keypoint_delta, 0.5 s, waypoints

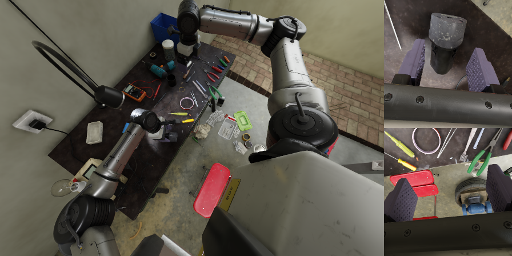R -12 435 491, 0 100 0, 51 0 86, 94. L -128 607 204, 31 95 -3, -9 0 -100, 57. Camera 681, 0 93 36, 100 0 0

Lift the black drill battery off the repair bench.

R500500500 L492512502500500500500500500
